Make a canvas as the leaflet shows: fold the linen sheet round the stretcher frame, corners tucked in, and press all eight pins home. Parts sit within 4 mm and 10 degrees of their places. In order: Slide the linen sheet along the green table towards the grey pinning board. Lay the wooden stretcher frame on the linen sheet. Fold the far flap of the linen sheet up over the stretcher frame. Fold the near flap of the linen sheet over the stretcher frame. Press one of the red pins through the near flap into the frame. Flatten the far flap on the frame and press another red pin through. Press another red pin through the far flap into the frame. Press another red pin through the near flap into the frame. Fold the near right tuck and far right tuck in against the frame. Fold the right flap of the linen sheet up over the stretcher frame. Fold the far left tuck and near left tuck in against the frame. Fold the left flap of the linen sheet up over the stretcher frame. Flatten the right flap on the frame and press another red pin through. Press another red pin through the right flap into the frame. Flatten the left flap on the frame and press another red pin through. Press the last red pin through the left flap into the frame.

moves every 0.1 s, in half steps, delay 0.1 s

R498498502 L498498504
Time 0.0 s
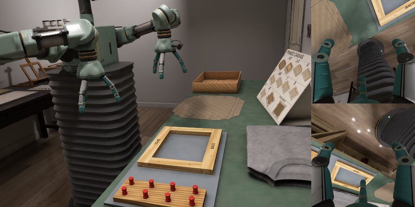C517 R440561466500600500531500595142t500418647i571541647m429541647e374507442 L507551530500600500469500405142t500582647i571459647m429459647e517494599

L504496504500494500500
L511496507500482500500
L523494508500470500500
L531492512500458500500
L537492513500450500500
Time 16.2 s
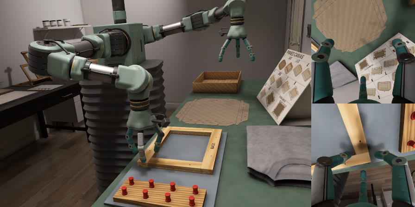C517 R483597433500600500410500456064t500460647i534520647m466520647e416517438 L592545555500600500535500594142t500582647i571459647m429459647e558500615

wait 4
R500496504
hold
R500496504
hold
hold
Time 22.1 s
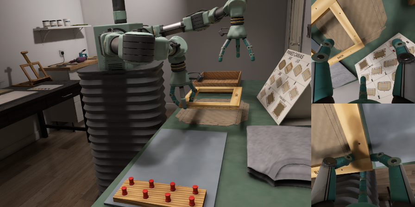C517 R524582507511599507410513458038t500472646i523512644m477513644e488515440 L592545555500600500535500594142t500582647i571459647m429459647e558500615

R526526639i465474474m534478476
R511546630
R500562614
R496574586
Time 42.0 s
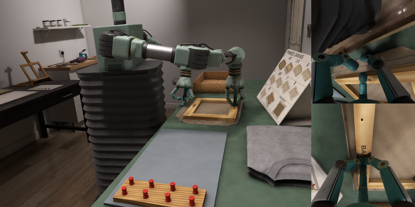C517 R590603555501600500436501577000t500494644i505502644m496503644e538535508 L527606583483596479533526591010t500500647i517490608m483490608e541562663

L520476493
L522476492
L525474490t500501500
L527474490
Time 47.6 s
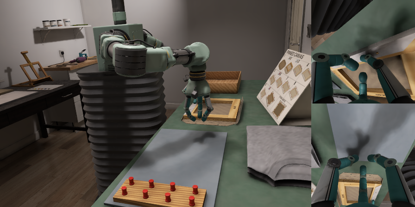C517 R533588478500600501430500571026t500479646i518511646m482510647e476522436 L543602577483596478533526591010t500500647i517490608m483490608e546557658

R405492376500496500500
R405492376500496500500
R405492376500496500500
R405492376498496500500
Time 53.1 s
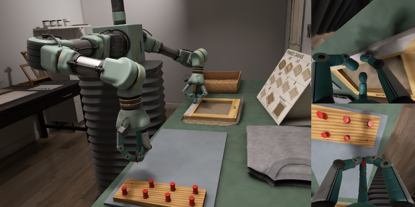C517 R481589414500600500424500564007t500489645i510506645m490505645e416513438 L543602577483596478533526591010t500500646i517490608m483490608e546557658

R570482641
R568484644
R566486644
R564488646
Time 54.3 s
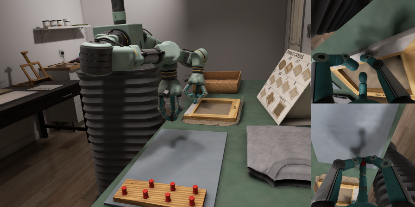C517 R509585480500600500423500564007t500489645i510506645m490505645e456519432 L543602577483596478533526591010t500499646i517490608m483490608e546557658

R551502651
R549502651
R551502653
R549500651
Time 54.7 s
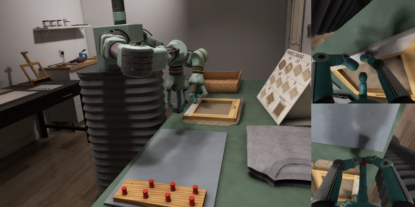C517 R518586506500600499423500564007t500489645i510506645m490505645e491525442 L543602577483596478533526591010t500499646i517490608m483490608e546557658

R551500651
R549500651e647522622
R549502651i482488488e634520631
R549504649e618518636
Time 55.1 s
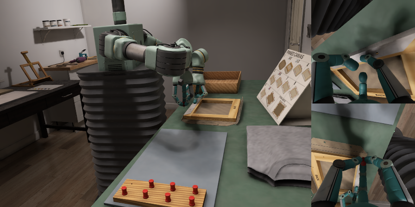C517 R526586529500600500423500564007t500489645i510506645m490505645e515529460 L543602577483596478533526591010t500499646i517490608m483490608e546557658

R546514641e598524631 Lt500515507
R541528625e577526623
R528546590e546536587
R516554553
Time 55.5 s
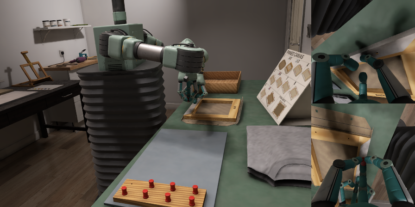C517 R532589547500600499423500564007t500489645i511506646m490505645e526532476 L543602577483596478533526591010t500499646i517490608m483490608e546557658

R506544522
L498510498
hold
hold
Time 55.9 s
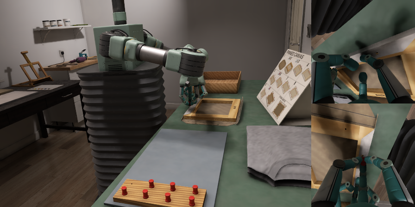C517 R533596552500600500424500564007t500489645i511506646m490505645e529537482 L543602577483596478533526591010t500499646i517490608m483490608e546557658

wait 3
Lt500516507
hold
R498500498
hold
hold
R502506500
R504514502
R504518502
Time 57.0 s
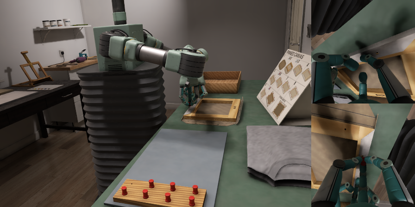C517 R533596552500600500423500564007t500489645i511506646m490505645e529537482 L543602577483596478533526591010t500499646i517490608m483490608e546557658

R502516502 Lt500515507
R500512500
R498512500
R498510500
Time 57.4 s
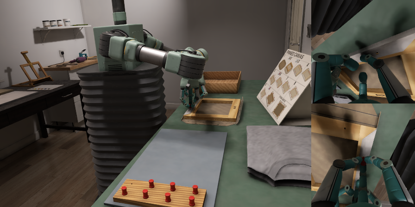C517 R534599552500600500423500564007t500489645i511506646m490505645e528539482 L543602577483596478533526591010t500499646i517490608m483490608e546557658

R498512500
hold
Rm518489488
R500506498
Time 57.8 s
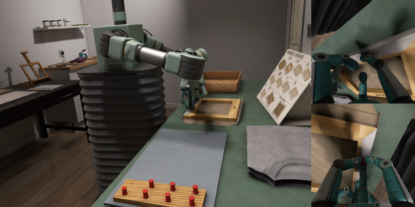C517 R534600552500600500423500564007t500489645i511506645m491505645e528539483 L543602577483596478533526591010t500499646i517490608m483490608e546557658

hold
hold
R498510498t500519488i477485482m523487482
R498514498t500520488i475485481m524486481
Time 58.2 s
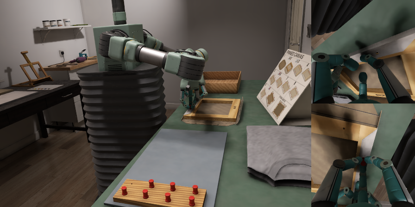C517 R534600552500600500423500564006t500489645i511506645m490505645e528540482 L543602577483596478533526591010t500499646i517490608m483490608e546557658

R498518498m525486481
R498522498
R498526498
R498528498
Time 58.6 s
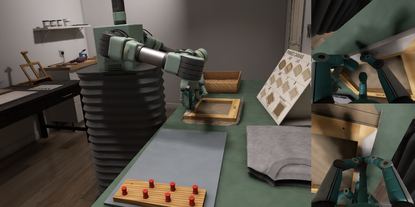C517 R534601552500600500423500564006t500489645i510506645m491505645e528540482 L543602577483596478533526591010t500500646i517490608m483490608e546557658

hold
hold
hold
R498510498t500510495i486492492m514492492 L502502498
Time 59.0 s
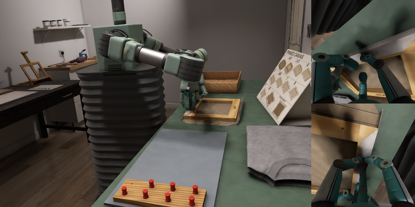C517 R534602552500600500423500564006t500490645i510506645m491505645e528541482 L543602577483596478533526591010t500500646i517490608m483490608e546557658

R498502498t500500501i499500500m501500500 L504490498
R498498498t500498500i501500500m499501500 L506470498
R498492498t500497500i502501500m498501500 L508448497502502500500
R498474500t500496500i503501500m498501500 L514430497500508498500t500509505
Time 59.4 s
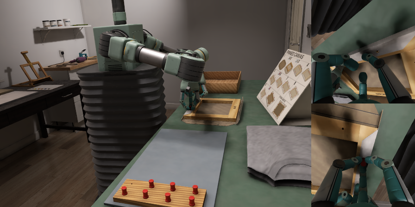C517 R534602552500600500423500564011t500487645i512507645m488506646e528541482 L544599576483596479532526591017t500511652i517490608m483490608e547555657

R496452496t500494500i505502500m495503500 L518422493498518494500t500496499
R490432477t500494501i506503501m494504501 L529438490495530490500t500489495
R483426451i504502501m495503501 L541460485495542488500t500490495
R472442412t500497501 L549482485495548486500t500492496
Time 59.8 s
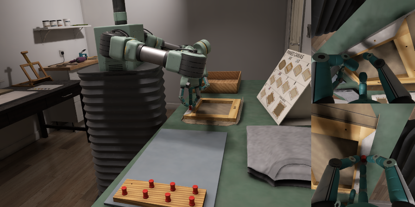C517 R534595551500600500423500564022t500481646i517510646m484509646e529537482 L547590575484596479542526587013t500505650i517490608m483490608e550549656

R464464382 L553492482493550484500t500496498
R456482359 L553496482493552484500
R453490351 L553494482493552484500
R453492349 L553494484495552486500
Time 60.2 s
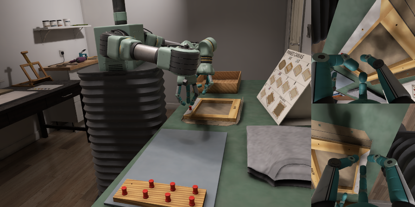C517 R528590530500600500423500564025t500479647i518510646m482510646e516531462 L557589572485597480568524569010t500500647i517490608m483490608e554542653

R453494351 L553494484495552486500
R453494351 L553496486495550486500
R453494351 L553496484495552484500
R453494351 L553496486495552484500
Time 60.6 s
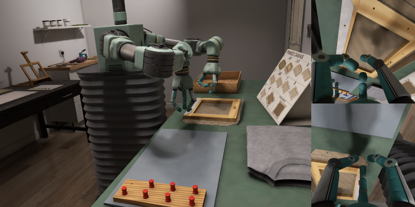C517 R521589507500600500423500564025t500479647i518510646m482510646e493526443 L565589570487597481586521548010t500500647i517490608m483490608e556537649

R453492351 L555496486495552484500
R453492351 L555496486495552486500
R453492351 L553496486495552486500
R453492351 L553494486495552486500
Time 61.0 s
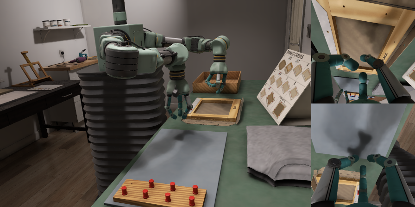C517 R515588487500600500423500564025t500479647i518510646m482510646e472523435 L573588567489598482596515525010t500500647i517490608m483490608e557534646

R453492351 L553496486497552486500
R453492351 L555494486497552486500
R453492351 L555496486497552486500
R455492351 L553494486497552486500
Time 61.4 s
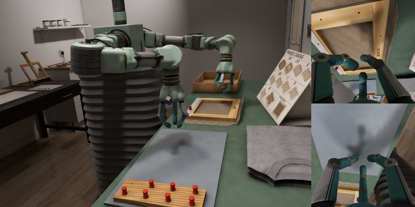C517 R509588464500600500423500564025t500479647i518510646m482510646e449519432 L581588565491598483600509497010t500500647i517490608m483490608e559530641

R455492351 L553496486497550486500
R453492351 L545496489497544488500
R453492351 L535496491497536490500
R453492351 L522496494
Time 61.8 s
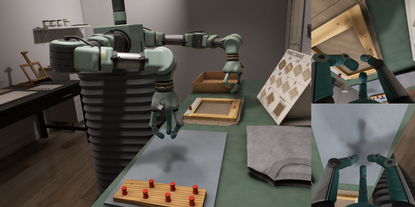C517 R501587437500600500423500564025t500479647i518510646m482510646e431515434 L590588562493598484595502470010t500500647i517490608m483490608e560526634

R453492351e472498504 L510496499500512496500
R453492351e488502501
R454494353e500504500
R456506361e514504495
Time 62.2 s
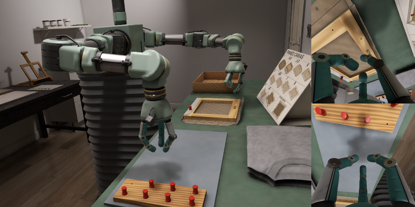C517 R495586417500600501424500564025t500479647i518510646m482510646e428515435 L592588562494599484594500465010t500500647i517490608m483490608e560526633

R461524376e526506492
R472544412e532510494
R482554449
R492542478
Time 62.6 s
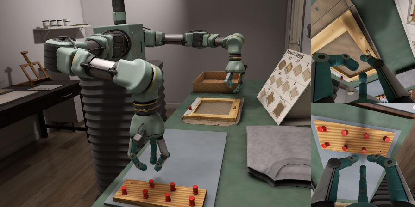C517 R490590399500600501423499564025t500479647i518510646m482510646e430515434 L592588562494599484594500465010t500500647i517490608m483490608e560526633

R496524494
hold
hold
hold
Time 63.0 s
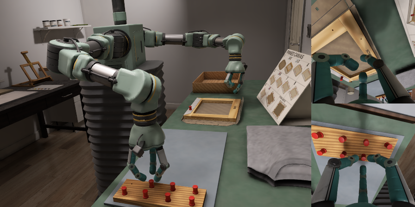C517 R489595397500600500423500564025t500479647i518510646m482510646e431516434 L592588562494599484594500465010t500500647i517490608m483490608e560526633

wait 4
R498496506 L498498504
L498498506
hold
hold
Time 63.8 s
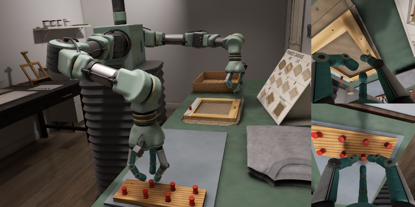C517 R489595397500600500423500564025t500479647i518510646m482510646e431516434 L592588562494599484594500465010t500500647i517490608m483490608e560526633

hold
hold
Lt500504502i501500504m499500505
Lt500524507i508495521m492496522
Lt500553507i529483537m471484537
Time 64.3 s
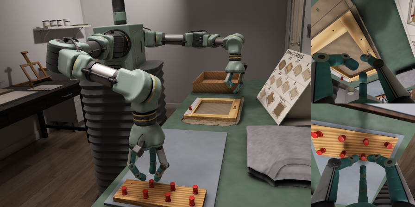C517 R489595397500600500423500564025t500479647i518510646m482510646e431516434 L592588562494599484594500465012t500503648i517490611m483490611e560526633

Lt500563501i543475532m457475532
Lt500553494i545474516m455474516
Lt500534492
hold
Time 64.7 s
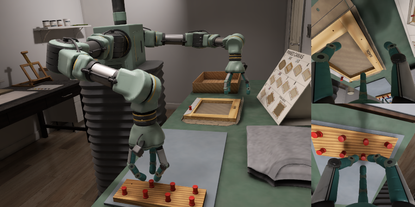C517 R489595397500600500423500564025t500479647i518510646m482510646e431516434 L592588562494599484594500465138t500575649i567461648m433461648e560526633

hold
hold
R498508504 Lt500492500i493504500m507504500
R498520506t500504500i497498500m503498500 Lt500488500i490506500m510506500
R498530506t500505500i496498500m504498500 Lt500489499i491505499m509505499
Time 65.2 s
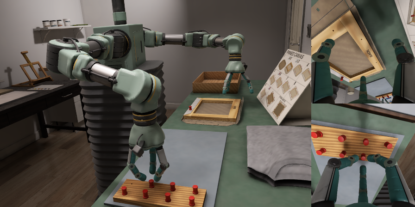C517 R489596397500600500423500564025t500479647i518510646m482510646e431516434 L592588563494599484594500465138t500577648i566462647m433462647e560526633

R498532504t500505500m504498500 Lt500492499i491505499m508505499
R498522502t500505500i496498500m504498500 Lt500494500i491505500m509505500
Rt500505500i496498500m504498500 Lt500495500i490506500m510506500
Rt500505500i496498500m504498500 Lt500494500i490506500m510506500
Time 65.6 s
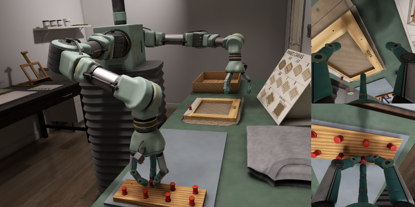C517 R489601398500600500423500564014t500486647i513508646m487508647e433517433 L592588562494599484594500465112t500566647i555468647m445469647e560526633

Ri496498500m504498500 Lt500493500i496502500m504502500
Rt500504498i494496497m506497497 Lt500492500i496502500m504502500
Rt500509495i489493493m511494493 Li499500500m501500500
Rt500512493i486491490m514492490 Lt500499500i492505500m508504500
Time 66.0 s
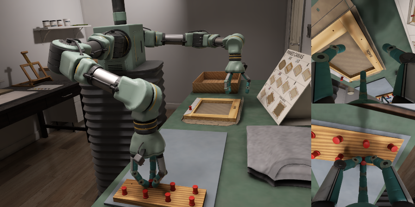C517 R489601398500600500423500564009t500488647i511507647m489506647e433517433 L592588563494599484594500465097t500558647i548472647m451472647e560526633

Li499501500m501501500
Rm513493492 Lt500499500i498502500m502501500
Rt500510494 Lt500497500i503499500m498499500
R498494502 Li502499500
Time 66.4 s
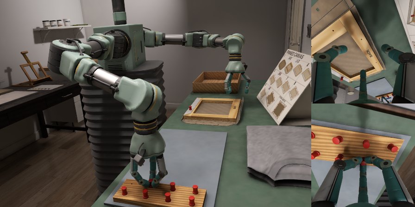C517 R489601398500600500423500564007t500489646i511506646m490506646e433517433 L592588562494599484594500465090t500556647i544475647m455474647e560526633

R498478502 Lt500498500
R500458506 L498500502
R511436519 L498512502
R523424538 L498526502
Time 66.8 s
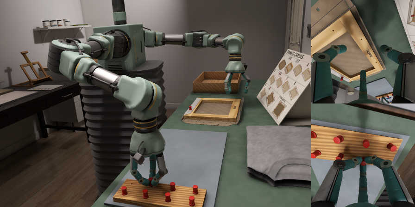C517 R489599398500600500423500564007t500489646i510506646m490506646e432517434 L592588562494599484594500465091t500554647i546474647m454474647e560526633

R545434567 L496544500
R565450594 L496556500
R580470613 L498560500
R585478622 L498560500
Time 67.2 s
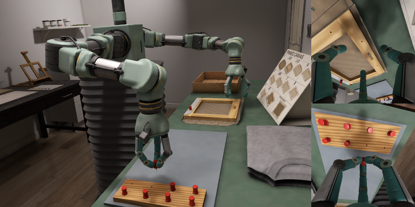C517 R494589405500600500423500564007t500489646i510506646m490506646e431515434 L591593562494599484594500465091t500554647i546474647m454474647e559529633

R585482624 L500552500
R585482626 L498540502t500497500i498501500m502501500
R585484626 L500526502498500498500t500496500i494503500m506503500
R585486626e590512492 L502512502498500496500t500498500i497501500m503501500
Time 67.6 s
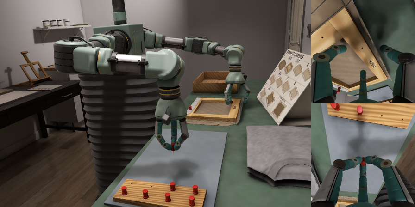C517 R508587424500600500423500564007t500489646i510506646m490506646e438517433 L592602562493599484594500465090t500553647i546474647m454474647e559534631

R585488626e600508495 L500506502498500496500t500498500i497501500m503502500
R585490626 L498500504498500494500t500491499i491505499m509506499
R585494626 L494498506497500492500t500495500i497502500m503502500
R585496626 L492496507495500488500t500495500i496502500m503502500
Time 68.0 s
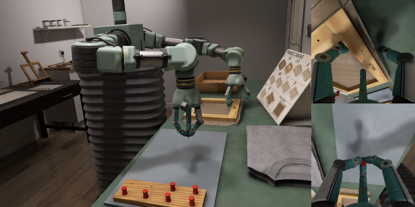C517 R523585445500600500423500564007t500489646i510506646m490506646e456518432 L592604562496598483593498465074t500546646i538478646m462478646e558536633

R583498628 L490496507495500484500i497502500m503502500
R583500628 L490496507493500482500t500492499i490506498m510506498
R583500628 L491496509493500480500t500487497i484509496m516509496e494516532
R583500628 L490494507493500480500t500487497i486508496m515508496e492518533
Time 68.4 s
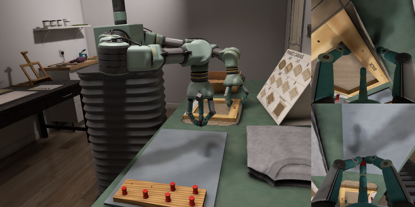C517 R535585462500600500423500564007t500489646i510506646m490506646e470520434 L592604563502598481593491465066t500544647i534480646m466480646e558537636

R583500628 L490496507493500482500t500488497i487509496m512507496
R583500628i488491492m512493493 L490496507493500482500t500494499i497505499m503503499
R583500626 L492496507493500482500t500494499i499504500m501503500
R583500626 L490496507493500484500t500502502i506499504m494498504
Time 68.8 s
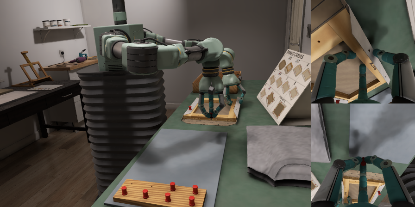C517 R548586481500600500424500564007t500489646i510506646m490506646e490523441 L591604563512597477592481465041t500535645i521485643m479487643e557539642

R583500626 L491498509493500484500t500498501i500502502m500501502
R583500628 L491498509495500486500t500496500i497504500m503502500
R583500628 L490498507495500486500t500494498m505503498
R583500628 L492498507495500486500t500492498i494505498m505503498
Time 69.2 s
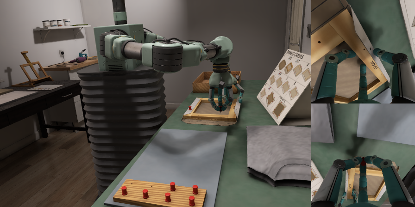C517 R561586500499600500423500564007t500489646i511506646m490505646e508525453 L590604564520594474590472466043t500536647i523485646m478487645e556541646

R583500626 L492500507495500488500t500492498m504502499
R581502625 L490500507495500488500t500495499i497503499m501501500
R576514617 L490502505495500488500t500495499i498503499m501501500
R565528604 L492502505495500488500i498502500m501501501
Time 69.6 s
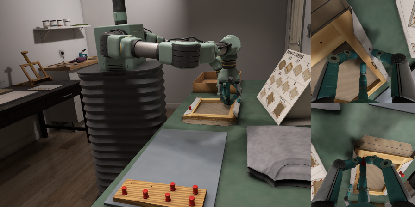C517 R576587522499600500423500564007t500489646i511506646m490505646e527526475 L589604565527592471587464467034t500532646i519488644m483490643e554543650

R545544573 L492504505500500498500
R525552542 L494504502505500510500t500495499
R509542517 L494504502510500523500t500494500i499502500m501501500
L496504500512500531500t500494499i499502499
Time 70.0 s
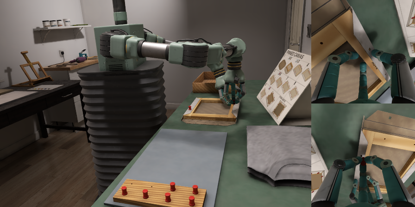C517 R583592533499600500423500564007t500489646i511506646m490505646e532529484 L589604565529591471587462467031t500531646i517489645m483491644e554543650

L496502500510500527500t500495499
Lm501500500
Lt500494499i498501500m502501500
Li497501500m503501499
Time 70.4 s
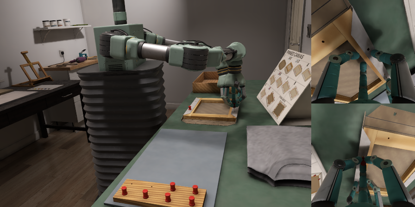C517 R583596533500600500423500564007t500489646i511506646m490505646e532531486 L589604565517595475590474466029t500530646i516491644m484491644e556540647

Lt500492498i496502499m504502498
Lt500491498i496503498m504502498
Lt500491498i496503498m505503498
Lt500491498i495503498m504503498
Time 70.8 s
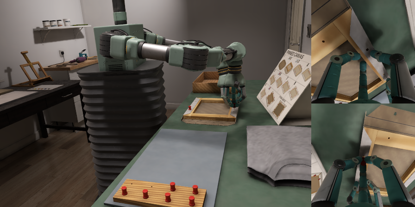C517 R583596533500600500423500564007t500489646i511506646m490505646e532531486 L589604565517595475591475466022t500528645i513492643m488493643e556540646

Lt500490497i495504497m505503498
Lt500488497i494505497m505503498
Lt500487496i494506497m504502498
Lt500487496i494506496m504502498
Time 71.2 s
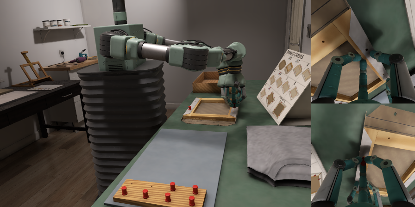C517 R583596533500600500423500564007t500489646i511506646m490505646e532531486 L589604565517595475591475466013t500525645i509492642m494497640e556540646

R498498498 Lt500488496i494506496
Lt500501503i513496506m486492507
Li515495506m486491507
Lt500502503i517494506
